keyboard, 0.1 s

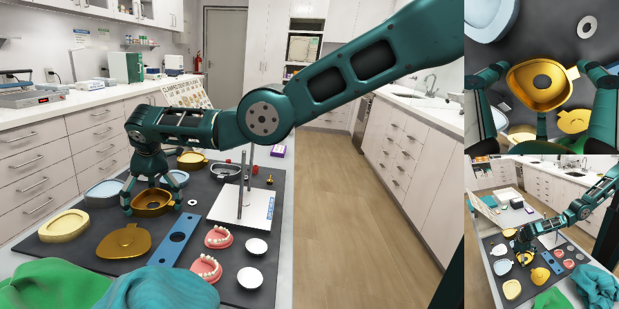R -192 381 580, 0 100 0, 29 0 -96, 119, tips 0 -66 152, 61 35 152, -57 33 152. Base. Camera 1287, 2 38 93, 100 -5 0

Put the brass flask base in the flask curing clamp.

> x4 thumb 0 1 0 middle 2 -1 0
